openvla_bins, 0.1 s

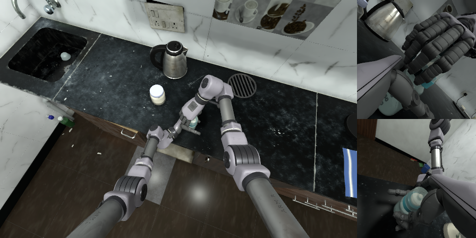R 67 5 798, 0 36 93, -75 62 -24, 42, tips 14 20 124, 23 79 126, 5 74 125, -13 70 122, -33 71 110. L 108 14 837, 100 3 5, -1 95 -30, 49, tips 17 19 120, 20 -44 120, 5 -45 108, -11 -42 110, -34 -75 110. Base. Camera 844, 0 -36 -93

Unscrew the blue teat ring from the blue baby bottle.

128 128 128 128 127 125 72 128 129 127 128 127 128 128 128 128 128 128 128 128 128 128 128 128 128 128 128 128 92 128 128 128 128 128 128 128 128 128 128 128 128 128 128 128 128 128 128
